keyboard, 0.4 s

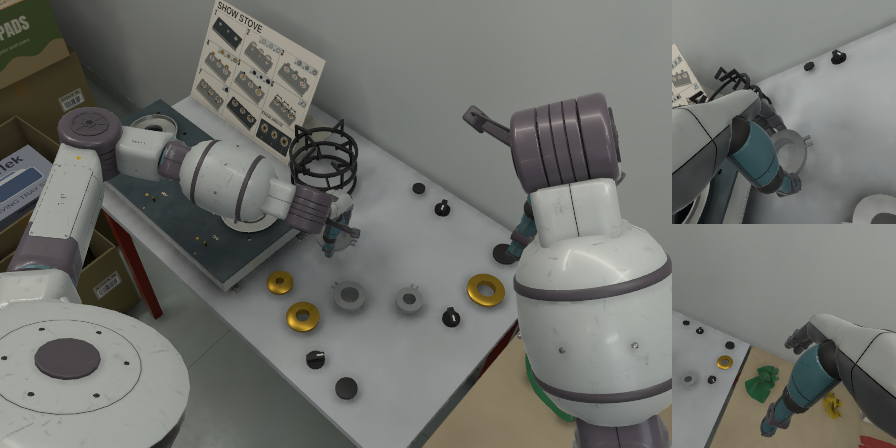R 286 601 487, 0 100 0, 77 0 63, 119, tips 21 -14 152, 30 130 154, 6 130 155. L 12 1125 866, 0 100 2, -31 2 -95, 78, tips 22 -9 153, 30 -106 155, 5 -107 154. Base. Camera 1183, 1 78 62, 100 -1 0

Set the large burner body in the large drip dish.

L> a15 r33 w4 e8 x15
